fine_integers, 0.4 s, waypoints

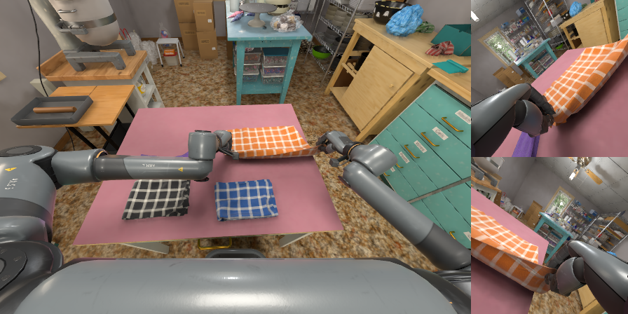R 528 -349 193, 33 7 -94, 94 3 34, 0, tips 16 47 120, 24 56 124, 6 56 124, -13 50 121. L 511 35 194, 10 -7 -99, -97 22 -11, 0, tips 16 -50 120, 24 -58 125, 6 -51 123, -13 -50 121. Base. Head 0 54. Camera 123 0 695, 58 0 -81, 0 -100 0
52833,-34893,19307,20214,21030,4239,0,1618,4679,12010,2426,5563,12447,560,5555,12382,-1282,4987,12109,51093,3528,19408,-19322,24273,-1767,0,1643,-4994,11965,2445,-5779,12518,560,-5148,12254,-1284,-5013,12091,0,0,0,-8,9485

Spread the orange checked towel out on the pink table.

56742,-34923,23643,20052,20896,4431,0,2073,6995,10735,2232,3708,11594,560,4647,11954,-1290,4980,12110,54984,3639,23710,-20041,23744,-1515,0,2065,-7065,10781,2255,-3768,11559,560,-4547,11953,-1293,-5006,12092,6,-1,-5,-9,9456
